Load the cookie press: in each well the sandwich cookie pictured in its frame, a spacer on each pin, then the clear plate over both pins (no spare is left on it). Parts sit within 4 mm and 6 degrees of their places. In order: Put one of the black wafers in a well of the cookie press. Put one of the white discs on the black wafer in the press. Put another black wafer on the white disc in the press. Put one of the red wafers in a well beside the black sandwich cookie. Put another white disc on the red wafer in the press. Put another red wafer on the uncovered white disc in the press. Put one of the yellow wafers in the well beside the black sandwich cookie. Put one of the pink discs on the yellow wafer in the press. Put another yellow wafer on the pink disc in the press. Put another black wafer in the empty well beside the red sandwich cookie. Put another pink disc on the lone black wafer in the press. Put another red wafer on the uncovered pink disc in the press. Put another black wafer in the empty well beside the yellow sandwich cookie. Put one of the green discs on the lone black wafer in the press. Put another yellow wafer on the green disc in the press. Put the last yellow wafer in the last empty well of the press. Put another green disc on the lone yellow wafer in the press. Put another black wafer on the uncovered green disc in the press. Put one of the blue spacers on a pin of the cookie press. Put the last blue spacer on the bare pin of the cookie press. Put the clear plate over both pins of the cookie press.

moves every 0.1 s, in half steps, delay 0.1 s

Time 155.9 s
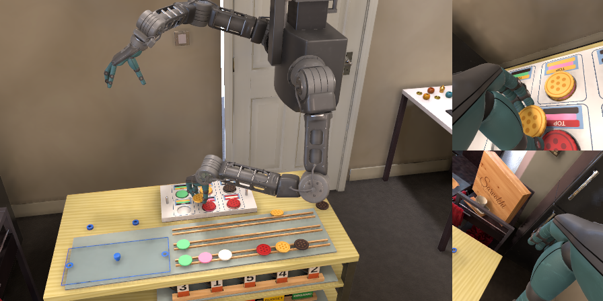C533 R411652599500600500401500484096t515488623i521606624m504606625r487607622e471613687 L468758578500600500563500422045t515484624i524424625m506423625r490459561e564712531

L429508557
L451516539
L474522522
L490518507
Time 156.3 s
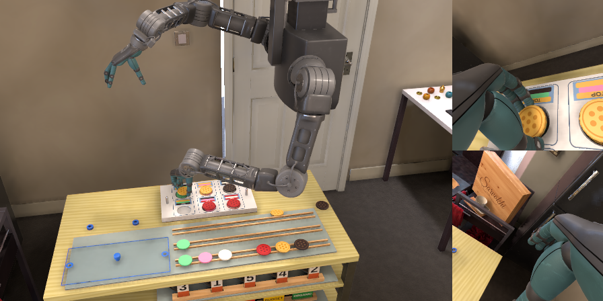C533 R411652599500600500401500484096t515488623i521606624m504606625r487607622e471613687 L455761588500600500562500422045t515484624i524424625m506423625r490459561e552713539

hold
hold
hold
hold
hold
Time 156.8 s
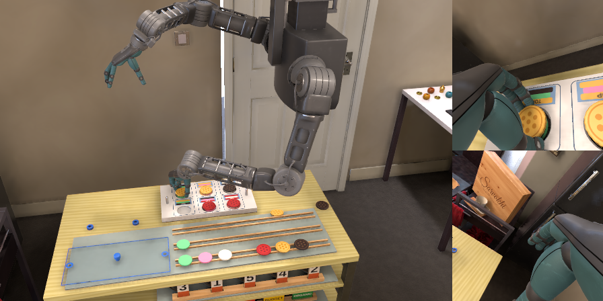C533 R411652599500600500401500484096t515488623i521606624m504606625r487607622e471613687 L455762588500600500562500422045t515484624i524424625m506423625r490459561e552713539

hold
L503500500t500496500m500502500
Lt500499500i500501500m500501500
Lt500501500i500499500m500499500
Lt500503500i500496500m500497500
L500498500t500504500i500495500m500496500
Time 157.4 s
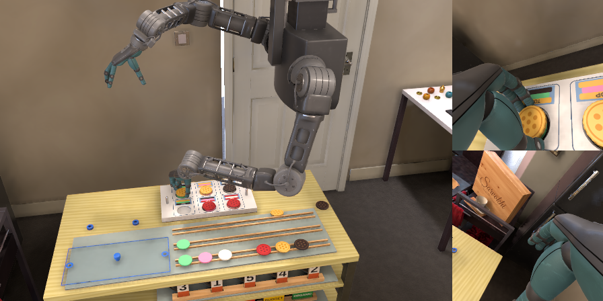C533 R411652599500600500401500484096t515488623i521606624m504606625r487607622e471613687 L455762588500600500562500422047t515485624i524423625m506422625r490459561e552713539

L503486497
L511472491r500500502
L533468474i500499500r500501504e534502479
L558474454
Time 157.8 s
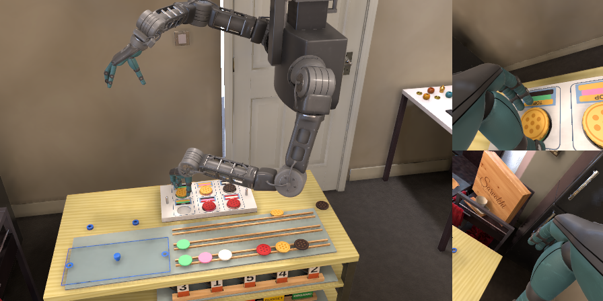C533 R411652599500600500401500484096t515488623i521606624m504606625r487607622e471613687 L458758586500600500562501422054t515488624i524419625m506419625r490459563e555713537

L576486438r500501503
L583494430
L586500430r500500501
L589500430
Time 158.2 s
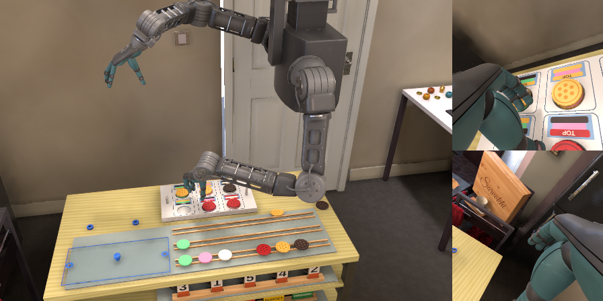C533 R411652599500600500401500484096t515488623i521606624m504606625r487607622e471613687 L475756573500600500562501422055t515488624i524419625m506419625r490460566e573710525

L589500430e594462454
L588500429
L588502432
L588502429499498499500
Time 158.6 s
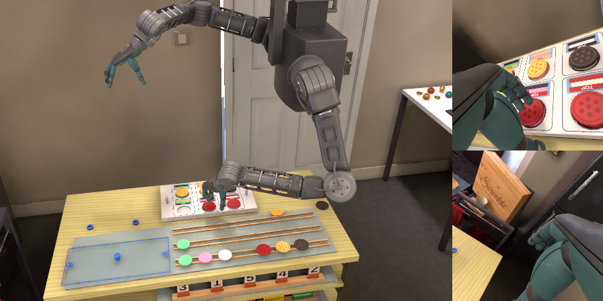C533 R411652599500600500401500484096t515488623i521606624m504606625r487607622e471613687 L494756558500600500562501422055t515488624i524419625m506419625r490460566e593700515

L589502430e587436467
L589500430e584432476
L589500430e580428483
L588500429e575426491
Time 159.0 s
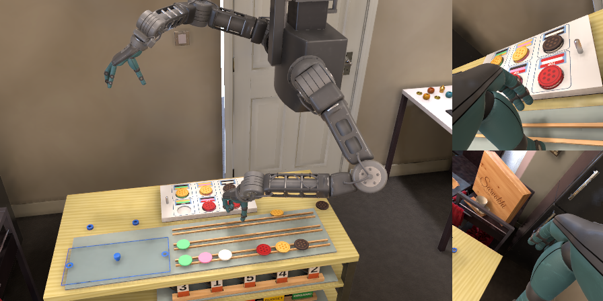C533 R411652599500600500401500484096t515488623i521606624m504606625r487607622e471613687 L510755545500600500563500422055t515488624i524419625m506419625r490460566e606690510

L589502430e572430503
L589502430e568442518
L591502432e569470552
L589502433e564498584
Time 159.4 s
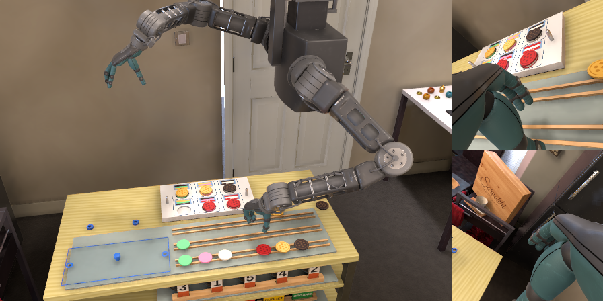C533 R411652599500600500401500484096t515488623i521606624m504606625r487607622e471613687 L531756528500600500563500422055t515488624i524419625m506419625r490460566e626674514

L584506439e549518597
L575510445e529528591
L552516461e510534571
L529520478e497534547
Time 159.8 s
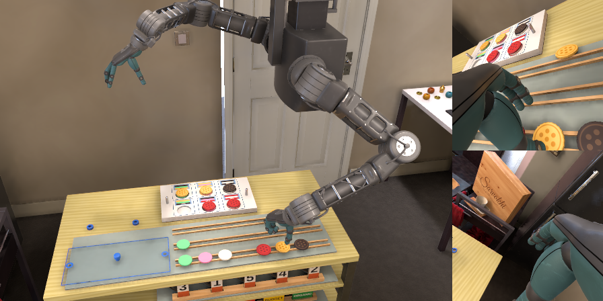C533 R411652599500600500401500484096t515488623i521606624m504606625r487607622e471613687 L545757518499600500563500422055t515488624i524419625m506419625r490460566e633677529

L511514491e495522523
hold
hold
L500500500501500499500
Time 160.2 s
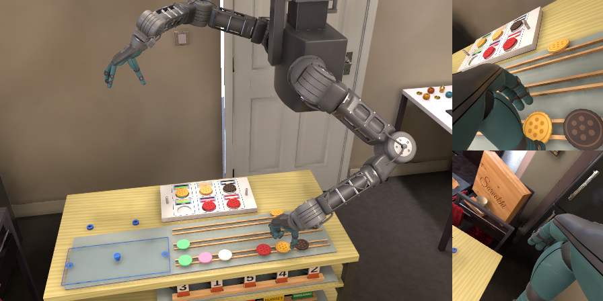C533 R411652599500600500401500484096t515488623i521606624m504606625r487607622e471613687 L547759516500600500563500422055t515488624i524419625m506419625r490460566e633682536

hold
hold
L496514502e489520514
L493526502e481534526
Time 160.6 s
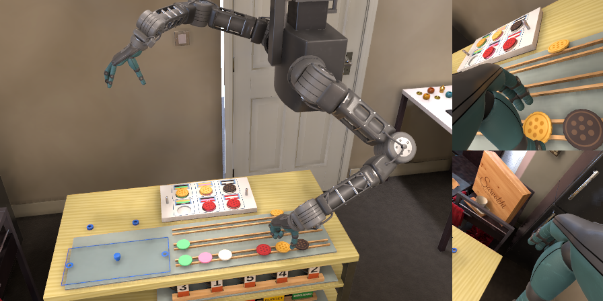C533 R411652599500600500401500484096t515488623i521606624m504606625r487607622e471613687 L547760515500600500563500422055t515488624i524419625m506419625r490460566e632683537

L494530503e483530520
L499526501t500495500i500505500m500505500
L501516499
L500508500t500495500i500505500m500505500
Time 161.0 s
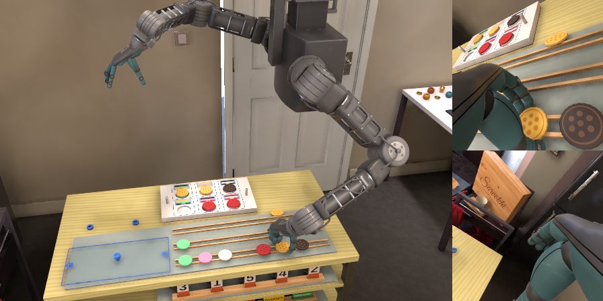C533 R411652599500600500401500484096t515488623i521606624m504606625r487607622e471613687 L547765516500600500563500422048t515485624i524422625m506422625r490460566e629688539

Lt500501500i500504500m500501500
L500498500t500496500i500501500m500502500r500500499
L497484500r500500497
L492470503t500494500i500501500
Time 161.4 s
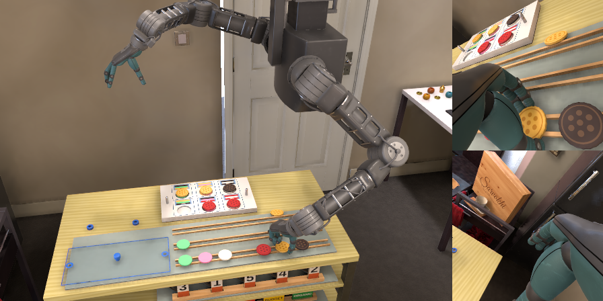C533 R411652599500600500401500484096t515488623i521606624m504606625r487607622e471613687 L547765516500600500563500422046t515485625i524424625m506423626r490460565e629688539

L468466516m500503499r500500497
L440472534i500503500m500504499r500499498
L417482546r500499498
L408490550t500495499
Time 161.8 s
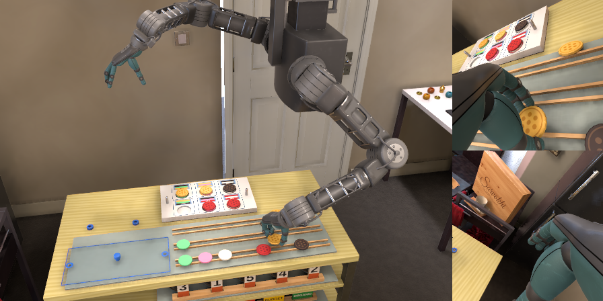C533 R411652599500600500401500484096t515488623i521606624m504606625r487607622e471613687 L536759522500600500563500422045t515484625i524425626m506424625r490459561e626690537

L403496552
L403500552e436548489
L403500552e432548493
L404500554e428546494
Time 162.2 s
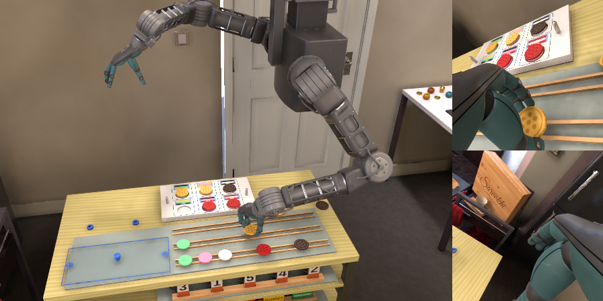C533 R411652599500600500401500484096t515488623i521606624m504606625r487607622e471613687 L518758531500600500563500422045t515484624i524425626m506424625r490459561e617697534

L405500553e424544496
L405498553e419542500
L405498553e415540505
L403498552e413534510
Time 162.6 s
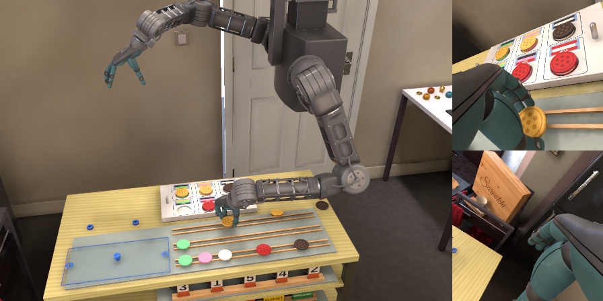C533 R411652599500600500401500484096t515488623i521606624m504606625r487607622e471613687 L498758542501600500563500422045t515484624i524425626m506424625r490459561e601706533

L403500552e410530513
L405500553499502501500e408524517
L406500554e407520522
L408500553e410514525
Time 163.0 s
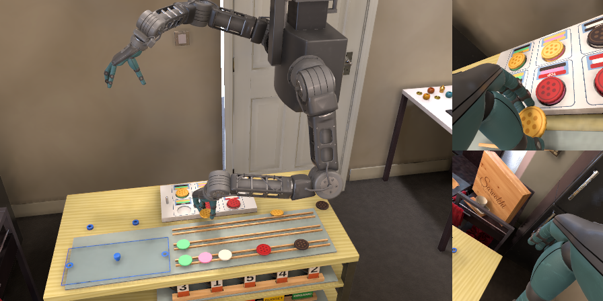C533 R411652599500600500401500484096t515488623i521606624m504606625r487607622e471613687 L476758555501600500562499422045t515484624i524425626m506424625r490459561e576714537

L412504549
L423508543
L447518529
L472522515e475498501
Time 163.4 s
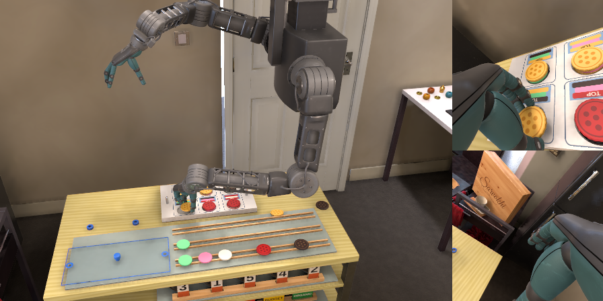C533 R411652599500600500401500484096t515488623i521606624m504606625r487607622e471613687 L459760563500600500562500422045t515484624i524425626m506424625r490459561e561715541

L492516506e493498493
L499506499
hold
hold
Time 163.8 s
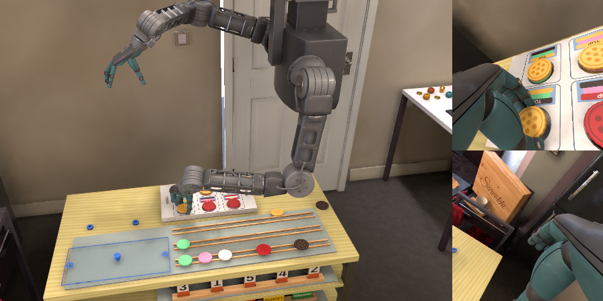C533 R411652599500600500401500484096t515488623i521606624m504606625r487607622e471613687 L458762564500600500562500422045t515484624i524425626m506424625r490459561e560715540

hold
L501500501t500496500i499501500m500502500
Lt500499500i500501500m500501500
L501502501t500501500i500499500m500499500
Lt500503500i500497500m500497500
L501500499t500504500i500495500m500495500
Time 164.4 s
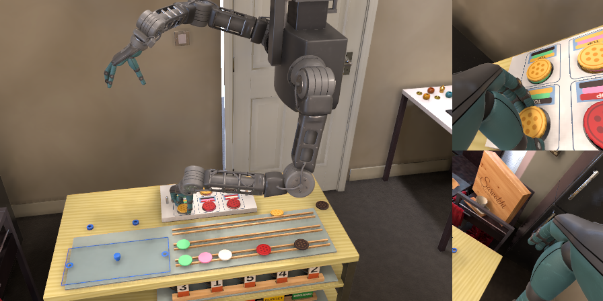C533 R411652599500600500401500484096t515488623i521606624m504606625r487607622e471613687 L458762564500600500563500422047t515486624i524425626m506423625r490459561e560715540

L501490493
L500480483t500501500
L501476456500502500500i500497500r500500502
L503482428500504500500i500498500r500501503
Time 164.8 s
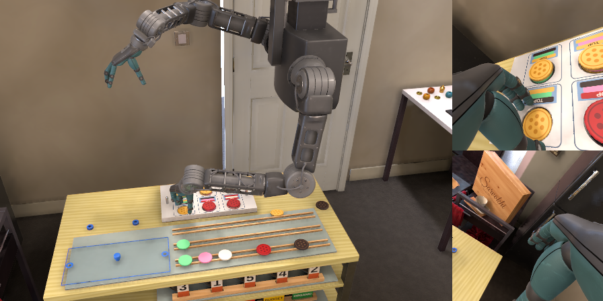C533 R411652599500600500401500484096t515488623i521606624m504606625r487607622e471613687 L459759560500600500562500422054t515488624i524420626m506419626r490459561e560714537

L505490405500504500500r500501504
L505496397500504500500
L505498394500506500500r500500502
L505498394500506500500e491482461
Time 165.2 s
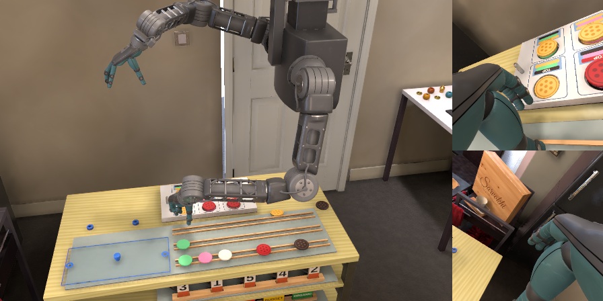C533 R411652599500600500401500484096t515488623i521606624m504606625r487607622e471613687 L460758539500600500559500419055t515488624i524418626m506419626r490460565e560711527

L506500401500506500500
L507504415
L504508438500504500500
L501510462
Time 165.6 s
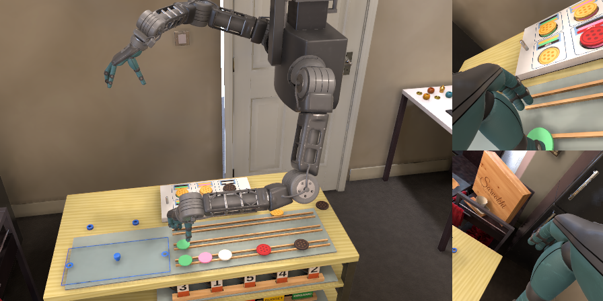C533 R411652599500600500401500484096t515488623i521606624m504606625r487607622e471613687 L461758521500600500556501417055t515488624i524418626m506419626r490460566e557707521

L500508483
L500504494499500499500
hold
hold
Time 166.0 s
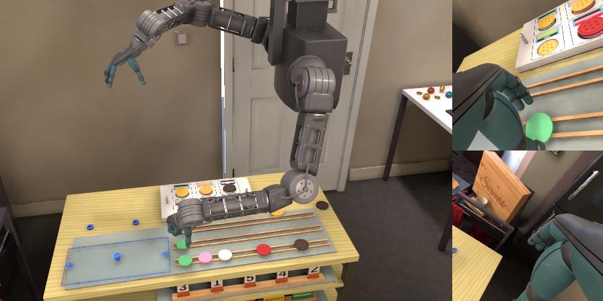C533 R411652599500600500401500484096t515488623i521606624m504606625r487607622e471613687 L461759519500600500556500417055t515488624i524418626m506419626r490460566e557707520

L500514500
L503528500
L501530501
L501524501t500494500i500506500m500505500
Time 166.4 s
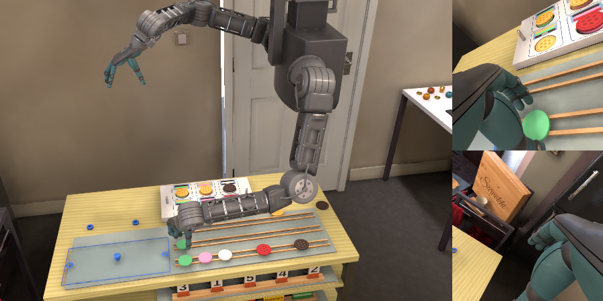C533 R411652599500600500401500484096t515488623i521606624m504606625r487607622e471613687 L461764519500600500556500417055t515488624i524418626m506419626r490460566e556707521

L500514500t500489500i500510500
L500508500t500495500i500505500m500505500
Lt500496500i500505500m500505500
L500498500t500501500i500502500m500501500
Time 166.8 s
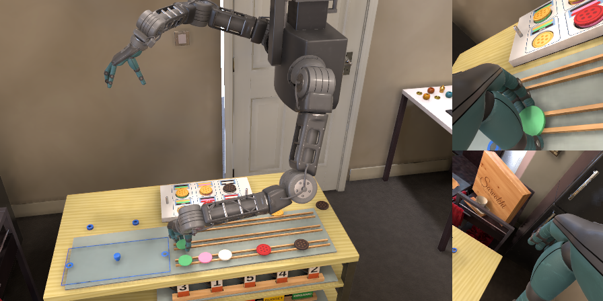C533 R411652599500600500401500484096t515488623i521606624m504606625r487607622e471613687 L461766519500600500556500417043t515482625i524425626m506424626r490460566e556707521

L500486503t500496499i499504499m500501499r500500499
L500472508r500500497
L497464538500498500500t501494499m500502499
L494468569500496500500i500503500r500500497
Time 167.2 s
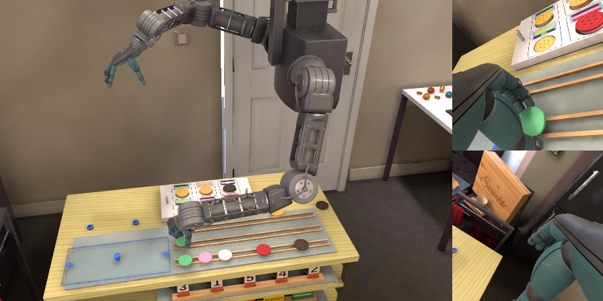C533 R411652599500600500401500484096t515488623i521606624m504606625r487607622e471613687 L461761522500600500556500417042t515482624i523426625m506425625r490460563e557707521

L494480596500496500500r500499498
L494492608500494500500m500502500e509522545
L492498612501494501500e505522552
L492502612501494501500e504520551
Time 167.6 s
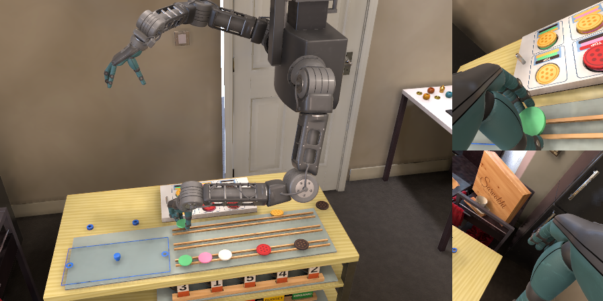C533 R411652599500600500401500484096t515488623i521606624m504606625r487607622e471613687 L459758544500600500559500420041t515481624i524426626m506425625r490459561e560711530

L494504602500496500500e500516547
L495508589500496500500
L497516564
L499524535500498500500
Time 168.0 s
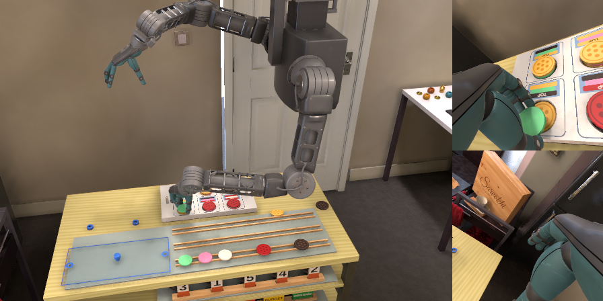C533 R411652599500600500401500484096t515488623i521606624m504606625r487607622e471613687 L458760562500600500562500421041t515481624i524426626m506425625r490459561e559714538

L499518513500498500500
hold
L500500500
hold
hold
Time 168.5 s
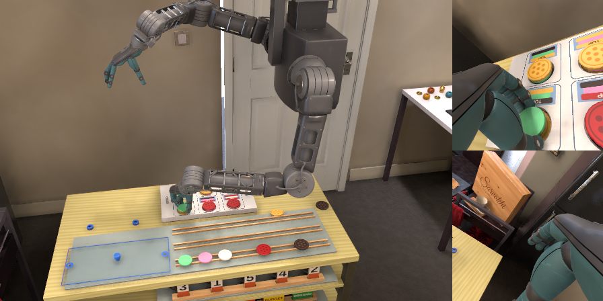C533 R411652599500600500401500484096t515488623i521606624m504606625r487607622e471613687 L458762564500600500562500422041t515481624i524426626m506425625r490459561e560715540

L501500499
L503498497t500497500m500501500r500500499
L501500499t500499500i500501500r500500499
Lt500501500i500499500m500499500r500500501
L500502500t500503500i500496500m500496500r500500501
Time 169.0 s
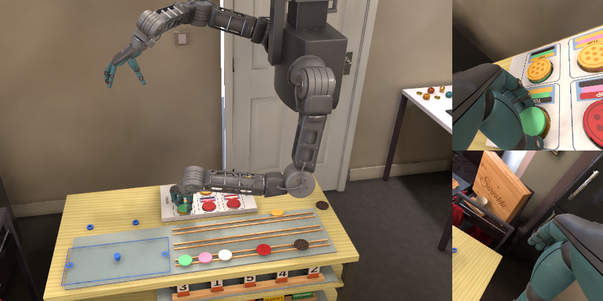C533 R411652599500600500401500484096t515488623i521606624m504606625r487607622e471613687 L458762564500600500562500422042t515482624i524426626m506425625r490459561e560715540

L501500499t500504500i500495500m500495500
L508490497m500497500
L517478494t500501500
L542478482i500498500r500501502
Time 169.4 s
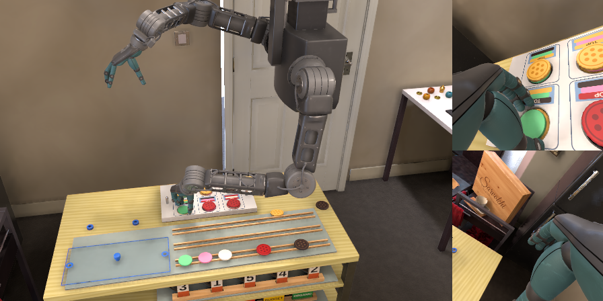C533 R411652599500600500401500484096t515488623i521606624m504606625r487607622e471613687 L460760563500600500562500422050t515486624i524422626m506421625r490459562e562715539

L567486470t500502500i500496500m500498500r500501503
L588494460501502499500i500497500r500501503
L595496458501504499500m500498500r500500502e590488478
L598498456500504500500r500500502e593482481
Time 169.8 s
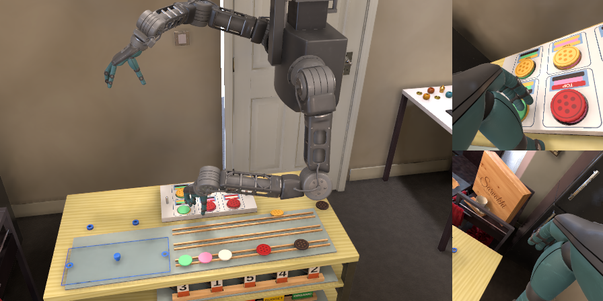C533 R411652599500600500401500484096t515488623i521606624m504606625r487607622e471613687 L477758556500600500561500421054t515487624i524418626m506419625r490460565e578713534

L600500457500504500500e594474480
L600500457500506500500e593468478
L600500457500506500500e590462484
L600500457501506499500e589458488
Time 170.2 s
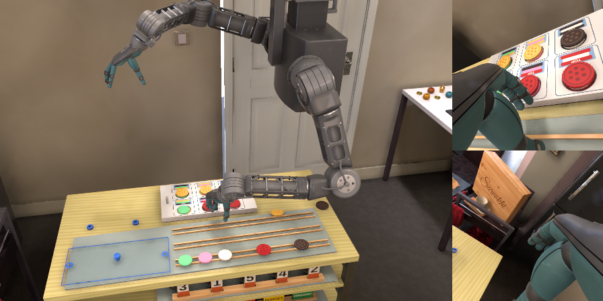C533 R411652599500600500401500484096t515488623i521606624m504606625r487607622e471613687 L498758547499600500558500419054t515488624i524418626m506419625r490460566e598706530

L600500457500506497500
L600500457499506499500
L598500458
L600500457500504500500e575446511
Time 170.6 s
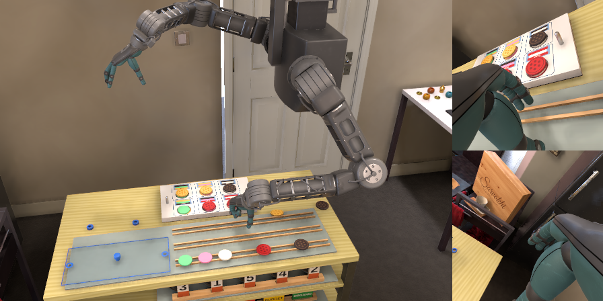C533 R411652599500600500401500484096t515488623i521606624m504606625r487607622e471613687 L519758538500600500555500417054t515488624i524418626m506419625r490460566e616695529

L600500457501506499500e568446516
L601500458501506499500e563444518
L600500457499506499500e557448524
L600500457499506499500e546470553
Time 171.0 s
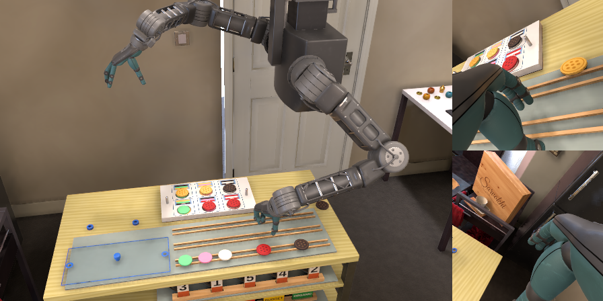C533 R411652599500600500401500484096t515488623i521606624m504606625r487607622e471613687 L540757529500600500551500414054t515488624i524418626m506419625r490460566e630684533

L597500460e533492579
L591502466501504499500e519504582
L581504467e512498556
L560508475e510492527
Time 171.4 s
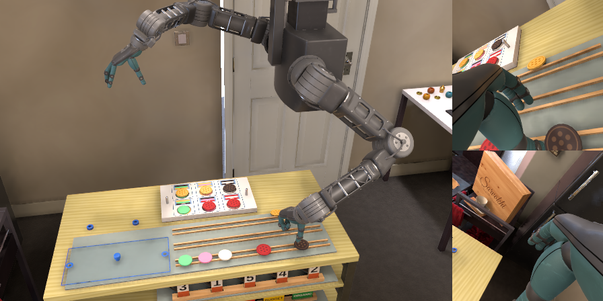C533 R411652599500600500401500484096t515488623i521606624m504606625r487607622e471613687 L559758521500600500549501413054t515488624i524418626m506419625r490460566e635683548

L538512484499502499500
L517510494
hold
hold
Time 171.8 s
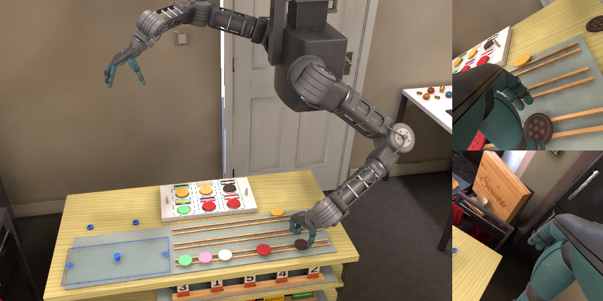C533 R411652599500600500401500484096t515488623i521606624m504606625r487607622e471613687 L564759519500600500548500412054t515488624i524418626m506419625r490460566e636681549

hold
L496512499
L494526497
L497530497
L499526499t500495500i500505500m500505500
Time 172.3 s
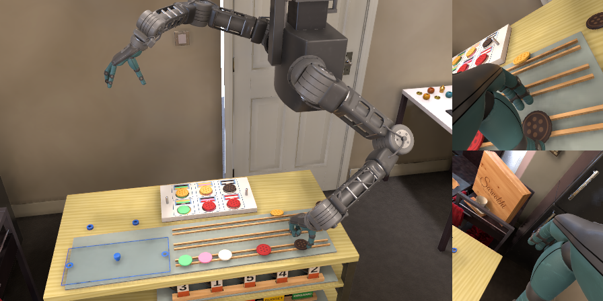C533 R411652599500600500401500484096t515488623i521606624m504606625r487607622e471613687 L563763518500600500548500412054t515488624i524418626m506419625r490460566e635683548

L500516500
Lt500495500i500505500m500505500
L500502500t501500500m500501500
L500498500t500496499i499503499m500502499r500500499
L497486500r500500497
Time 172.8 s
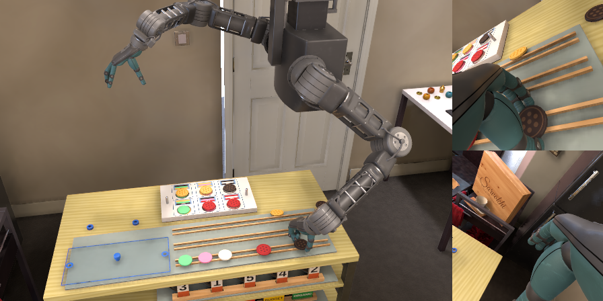C533 R411652599500600500401500484096t515488623i521606624m504606625r487607622e471613687 L563766518500600500548500412047t515485624i524423626m506423625r490460566e634684548

L490472504t500495500m500502500
L465466513i500502500r500500497
L435470527r500499498
L412480537500498500500r500499498
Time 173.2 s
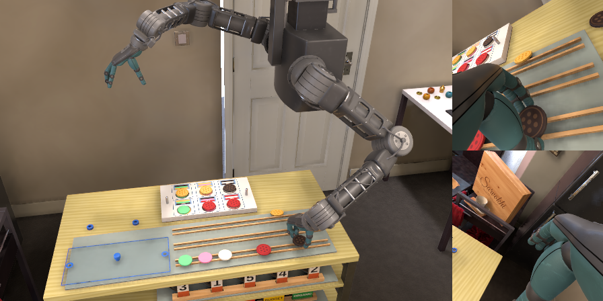C533 R412652599500600500401500484096t515488623i521606624m504606625r487607622e471613687 L560761520500600500548500412046t515484624i523423625m506423625r490460563e634684547

L402492542501496501500
L398498543501496501500e450552488
L396500545500496500500e443554490
L396500545500494500500e440552490
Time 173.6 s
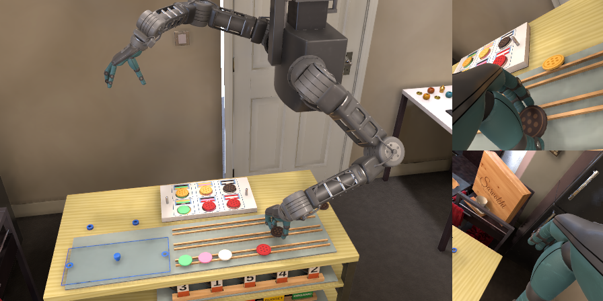C533 R411652599500600500401500484096t515488623i521606624m504606625r487607622e471613687 L541758528500600500550500413046t515484625i524423625m506423625r490459561e627692544

L398498543500494500500e438550490
L399498545500494500500e432548493
L398500546e426546496
L398500546500494503500
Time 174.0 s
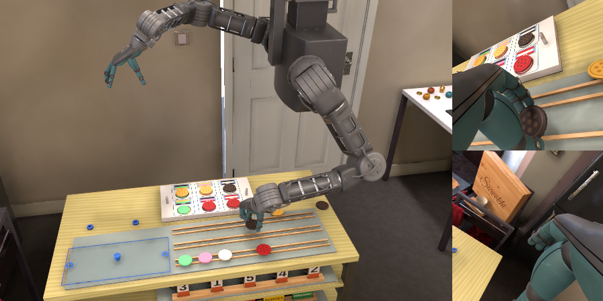C533 R411652599500600500401500484096t515488623i521606624m504606625r487607622e471613687 L517758539501600500554500416046t515484625i524423625m506423625r490459561e609705542

L399500545500494503500
L399500545500494500500
L399498545500494500500e410534510
L399498545e411528512
